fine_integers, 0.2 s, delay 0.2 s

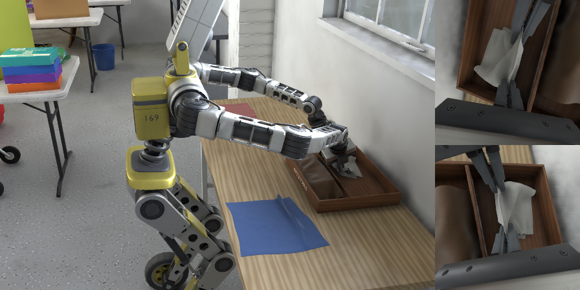R 612 -88 48, 35 38 -86, 93 -3 37, 4. L 614 6 49, 36 -25 -90, -93 3 -37, 5. Base. Camera -98 -1363 866, 17 87 -47, 98 -19 0
61159,-8832,4800,-20819,-21900,-8433,415,61374,554,4899,-20208,21836,-6678,490,0,0,0

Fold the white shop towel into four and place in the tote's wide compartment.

63004,-8901,7683,-20848,-22369,-9647,0,63223,562,7735,-19493,21308,-7564,688,-2,1,4
